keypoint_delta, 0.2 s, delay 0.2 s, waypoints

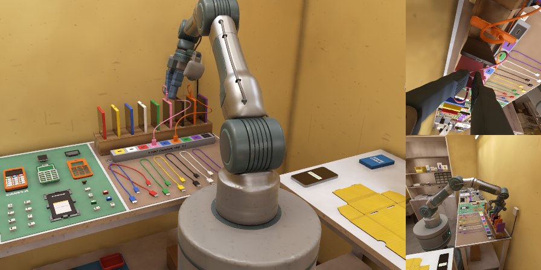R -110 442 1427, -27 94 -23, 57 -4 -82, 10. Base. Camera 622, 1 39 92, 100 -3 0

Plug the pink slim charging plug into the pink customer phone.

R501504499501500498495501505 B501500500
